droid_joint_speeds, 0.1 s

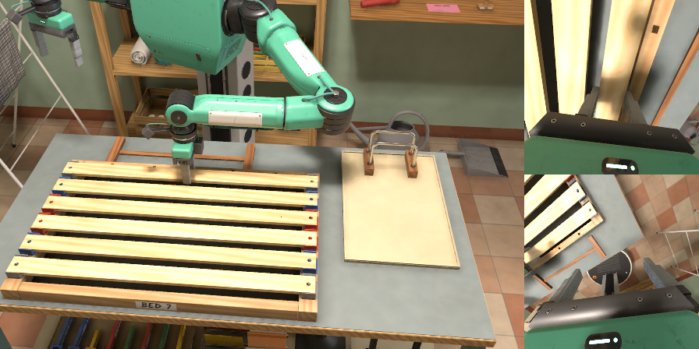R joints 115 36 -89 110 -66 97 -104, 486 -120 321, 0 0 -100, 0 -100 0, 110. L joints 70 56 -77 121 -101 93 -4, 483 245 60, 0 -1 -100, -92 -38 0, 44. Torso joints 594. Base. Camera 1377 935 1012, -67 -35 -65, -46 89 0

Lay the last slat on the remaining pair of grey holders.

[0.00, 0.00, 0.00, 0.00, 0.00, 0.00, 0.00, 0.00, -0.02, 0.00, -0.01, -0.01, -0.01, -0.02, -0.01, 0.49, 0.000, 0.000, 0.000, 0.00]
